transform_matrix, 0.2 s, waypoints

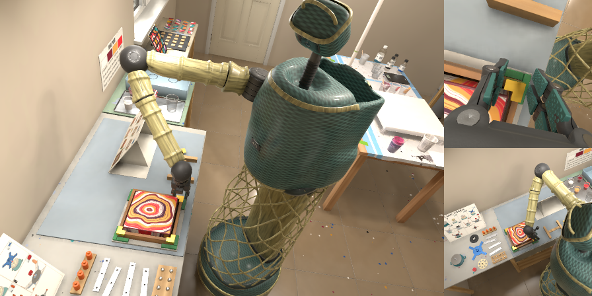R 432 -149 882, -16 -22 -96, -82 57 1, 43. Base. Camera 890 648 2067, -46 -57 -68, -85 50 16
matrix: -0.547 -0.821 -0.163 0.432 -0.790 0.571 -0.223 -0.149 0.276 0.007 -0.961 0.882; gripper: 0.043
base: 0.000 0.000 0.000

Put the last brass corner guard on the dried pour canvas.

matrix: -0.550 -0.821 -0.153 0.429 -0.790 0.571 -0.224 -0.160 0.271 -0.003 -0.962 0.891
